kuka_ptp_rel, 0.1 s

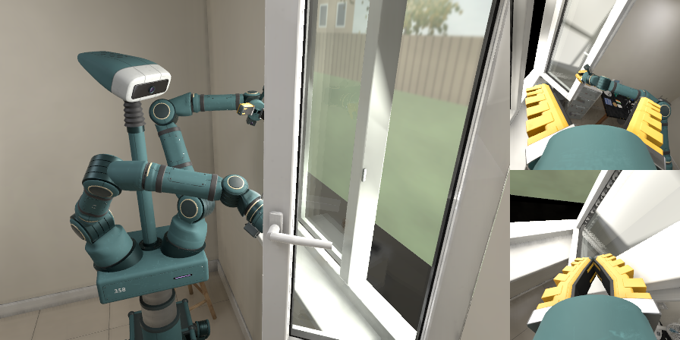R joints -31 50 34 80 80 -38 31, 569 324 1318, 74 52 -43, 66 -40 64, 0. L joints 49 -47 -25 113 61 87 112, 151 396 1528, 98 -21 -7, -17 -92 36, 87. Torso joints 192. Camera 1244 -7 1807, -87 31 -38, 33 94 0

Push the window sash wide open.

R: PTP_REL {A1 2.55, A2 -0.36, A3 0.55, A4 -0.17, A5 1.78, A6 2.75, A7 -3.92}
R: GRIP(0.1)
L: PTP_REL {A1 -0.05, A2 0.07, A3 -0.10, A4 -0.05, A5 -0.01, A6 0.04, A7 -0.03}
